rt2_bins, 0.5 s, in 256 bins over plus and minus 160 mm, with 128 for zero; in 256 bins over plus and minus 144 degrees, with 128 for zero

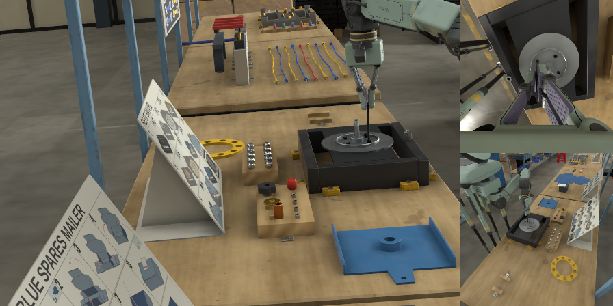R 514 -7 177, -4 1 -100, 96 -29 -4, 4. Base. Camera 797 1758 614, 4 -96 -29, -100 -1 -9

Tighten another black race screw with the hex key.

0 128 128 127 128 128 101 255 128 128 128
